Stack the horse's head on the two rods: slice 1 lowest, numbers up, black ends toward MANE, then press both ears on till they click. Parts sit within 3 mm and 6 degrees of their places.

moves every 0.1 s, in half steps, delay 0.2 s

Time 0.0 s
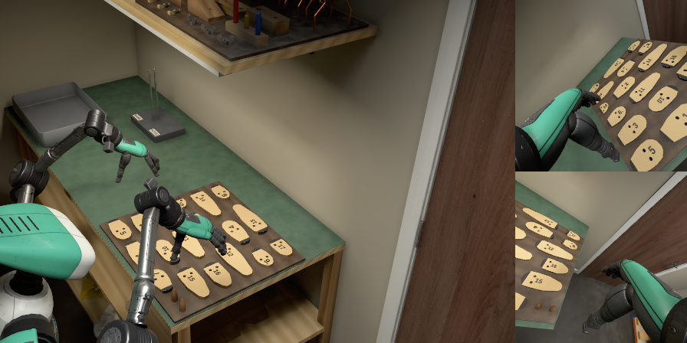C534 R472749533500600500593500537096t515488623i521606624m504606625r487607622l472604602e446736446 L419759628499600500407499463096t515512623i521394624m504394625r487393622l472396602e334766632

hold
E510497
E535490
E569480
E600471
E619466
E620465
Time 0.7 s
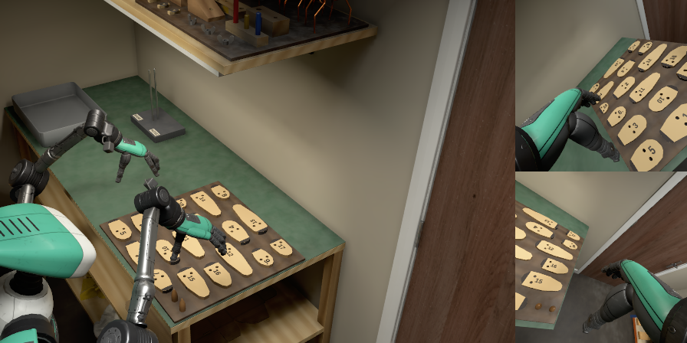C534 R472749533500600500593500537096t515488623i521606624m504606625r487607622l472604602e446736446 L419759628499600500407499463096t515512623i521394624m504394625r487393622l472396602e334766632

E602471
E568480
hold
hold
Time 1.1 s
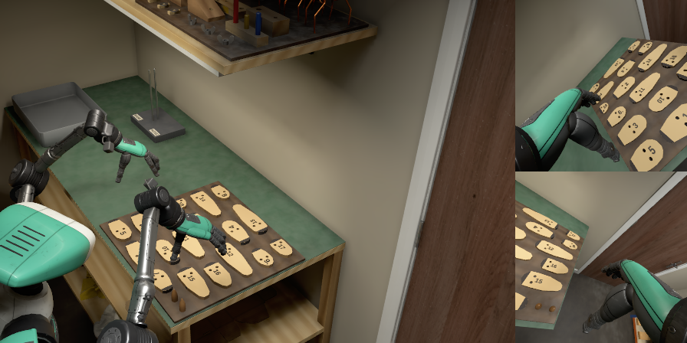C534 R472749533500600500593500537096t515488623i521606624m504606625r487607622l472604602e446736446 L419759628499600500407499463096t515512623i521394624m504394625r487393622l472396602e334766632

hold
hold
hold
hold
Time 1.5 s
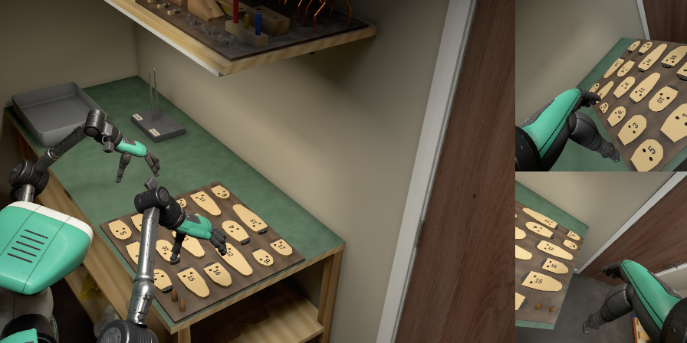C534 R472749533500600500593500537096t515488623i521606624m504606625r487607622l472604602e446736446 L419759628499600500407499463096t515512623i521394624m504394625r487393622l472396602e334766632

hold
B502507504
B505521511
R499500506 L499502506 B508537518
B510547523
B510549524
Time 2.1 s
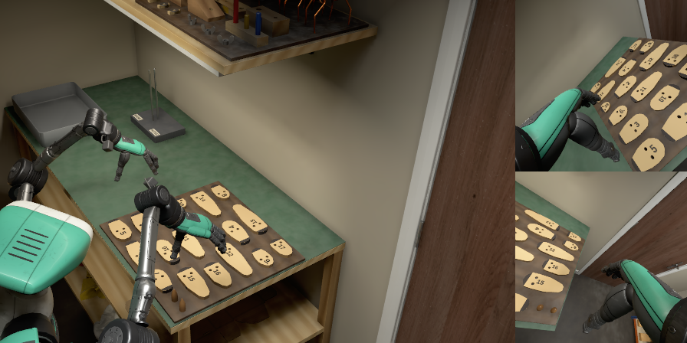C534 R472749536500600500592500538096t515488623i521606624m504606625r487607622l472604602e446736450 L417758631499600500408499462096t515512623i521394624m504394625r487393622l472396602e332766636

B509542521
B506527513
B503512506
B503511503
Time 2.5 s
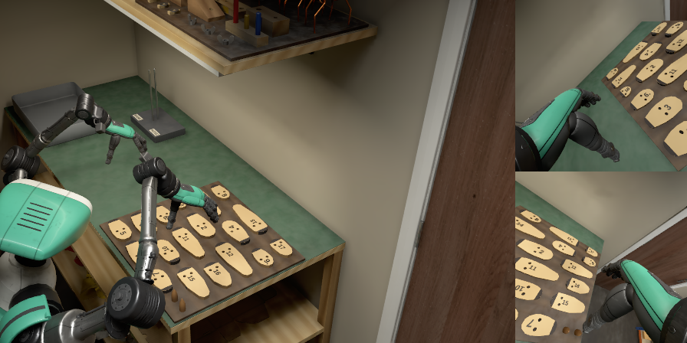C534 R465750568500600499590501544096t515488623i521606624m504606625r487607622l472604602e445736477 L404760658499600499410499456096t515512623i521394624m504394625r487393622l472396602e319766654

B507522505
B512538508
B515551511
B517557512
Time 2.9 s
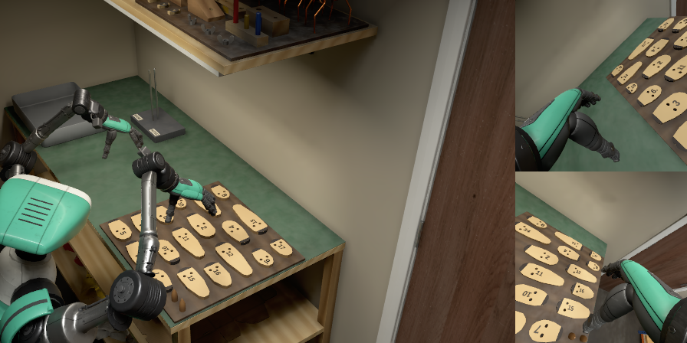C534 R464749572500600501589500546096t515488623i521606624m504606625r487607622l472604602e445736485 L401758662499600501411499455096t515512623i521394624m504394625r487393622l472396602e316766661

B517556512
B515550510
B512540508
B508527506
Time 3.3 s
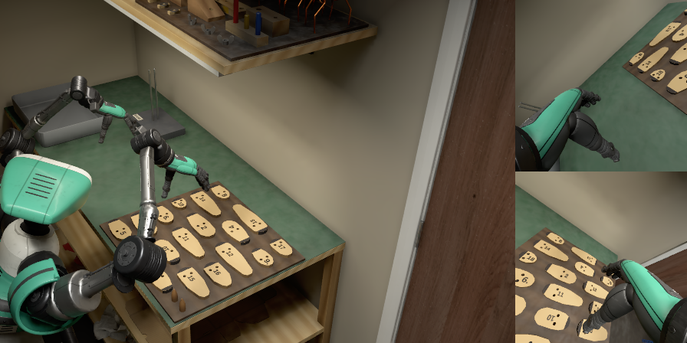C534 R457750603500600499587500549096t515488623i521606624m504606625r487607622l472604602e442736512 L392760691499600499413499451096t515512623i521394624m504394625r487393622l472396602e307766683

hold
hold
hold
hold
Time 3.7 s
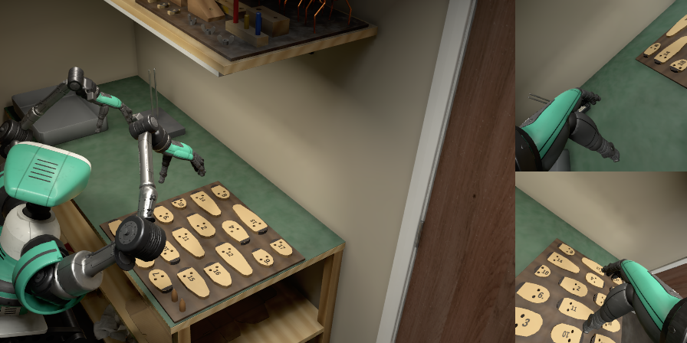C534 R453750618500600499586501550096t515488623i521606624m504606625r487607622l472604602e440736527 L386760705499600499413499450096t515512623i521394624m504394625r487393622l472396602e302766695

hold
hold
hold
hold
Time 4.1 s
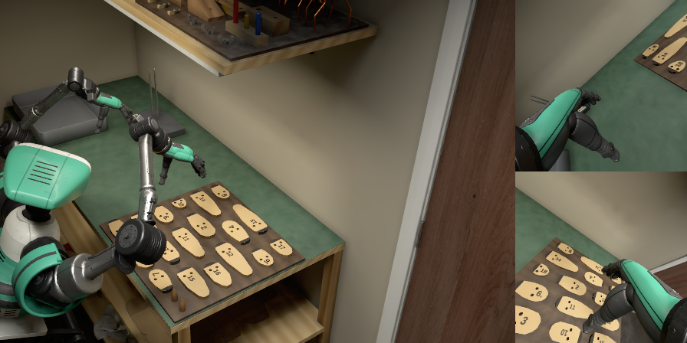C534 R453750616500600500586500550096t515488623i521606624m504606625r487607622l472604602e440736526 L387759703499600499413499450096t515512623i521394624m504394625r487393622l472396602e302766694

hold
hold
hold
E491501
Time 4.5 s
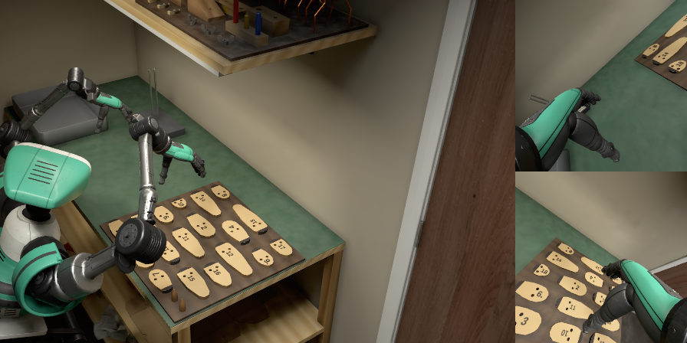C534 R453749616500600500586500550096t515488623i521606624m504606625r487607622l472604602e440736526 L387759703499600499413499450096t515512623i521394624m504394625r487393622l472396602e302766694

E468504
E436508
E409511
E399512
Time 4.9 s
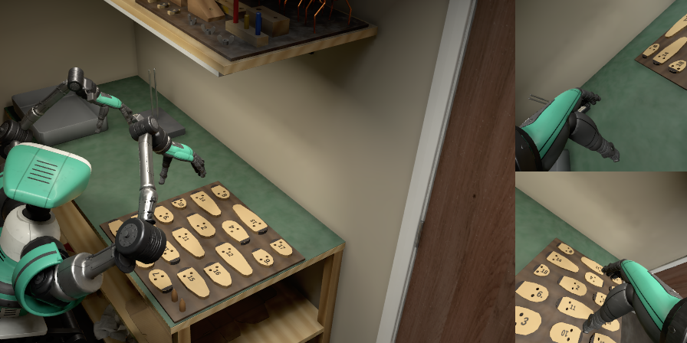C534 R453750616500600499586500550096t515488623i521606624m504606625r487607622l472604602e440736526 L387759703499600499413499450096t515512623i521394624m504394625r487393622l472396602e302766694

E412511
E442507
hold
hold
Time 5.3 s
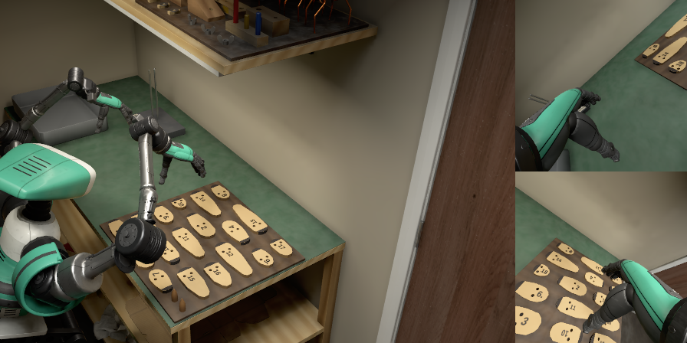C534 R453750616500600499586500550096t515488623i521606624m504606625r487607622l472604602e440736526 L387759703499600499413499450096t515512623i521394624m504394625r487393622l472396602e302766694

hold
hold
hold
hold
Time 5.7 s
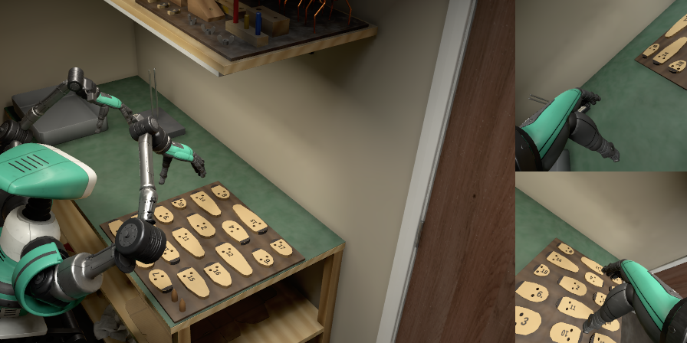C534 R453750616500600499586500550096t515488623i521606624m504606625r487607622l472604602e440736526 L387759703499600499413499450096t515512623i521394624m504394625r487393622l472396602e302766694

hold
Lr500502500
Li501500500m501500500r500520501l501508504
Li502500500r501552487l503537506
Li502500500m502500500r502561457l507561486
Lr502540448l506552460
Lr502513462l504525456
Lr501501488l500503475
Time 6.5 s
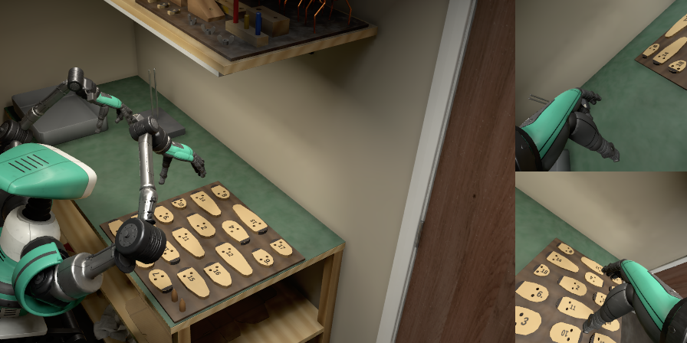C534 R453750616500600499586500550096t515488623i521606624m504606625r487607622l472604602e440736526 L387759703499600499413499450096t515512623i523395624m505394625r488447605l475437607e302766694

Lr500500498l500500492
Lr500500498l501500498
Lr500500497l500500496
Ll500499497e507508505
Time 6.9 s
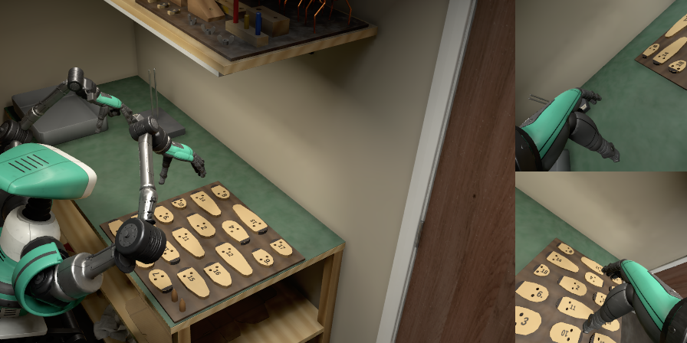C534 R453750616500600499586500550096t515488623i521606624m504606625r487607622l472604602e440736526 L387759703499600499413499450096t515512623i523394624m506394625r490460569l479461563e302766694

Ll500500498
Le511514508
Le513512507
Le516514510
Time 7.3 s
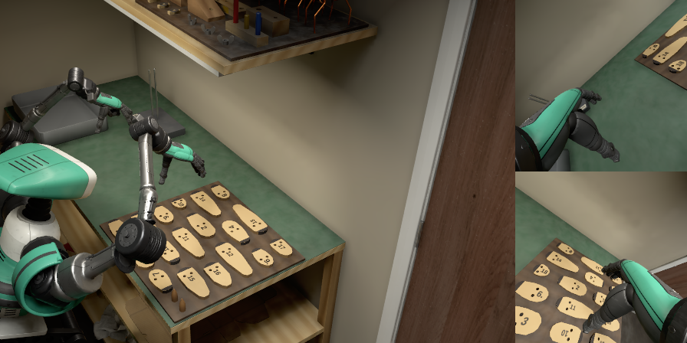C534 R453750616500600499586500550096t515488623i521606624m504606625r487607622l472604602e440736526 L387759703499600499413499450096t515512623i523394624m506394625r490460567l479461560e303767695

Le516514510
Le515514508
Re503504501 Le517514507
hold
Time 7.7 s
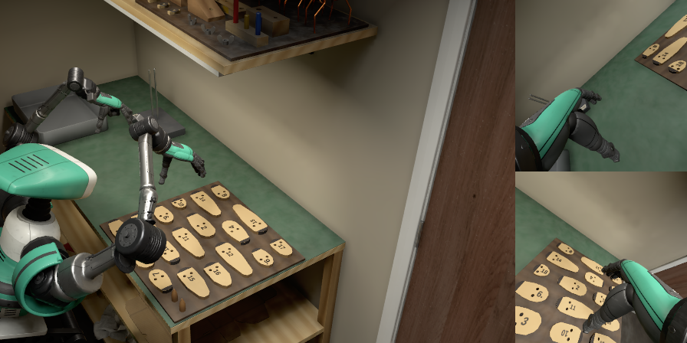C534 R453750616500600499586500550096t515488623i521606624m504606625r487607622l472604602e440736526 L387759703499600499413499450096t515512623i523394624m506394625r490460566l479461560e306770696

hold
hold
hold
hold
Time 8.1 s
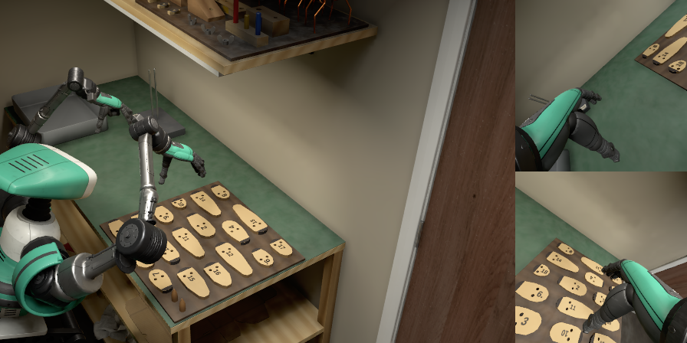C534 R453749616500600500586500550096t515488623i521606624m504606625r487607622l472604602e440736526 L387759703499600499413499450096t515512623i523394624m506394625r490460566l479461560e308772697

L514508513500494496500t500495501i500509501m500506500
L527516527497486490500t500489501i500514501m500511500
L543528545494480485500t500489501i501513500m500512500
L556534557494474480500t500487500i501511500m500512500
